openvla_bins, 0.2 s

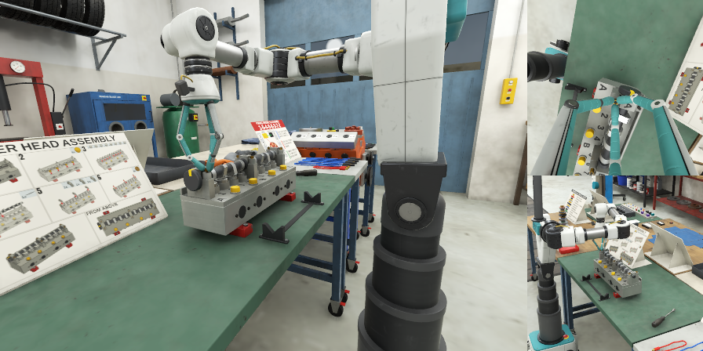R -135 -23 611, 4 97 23, -74 -12 66, 6, tips 0 -8 200, 9 5 199, -8 5 200. Base. Camera 1083, -4 -97 -23

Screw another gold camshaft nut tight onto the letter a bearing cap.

128 128 128 131 208 147 12 128 137 124 118 122 123 139 122 122 128 128 128
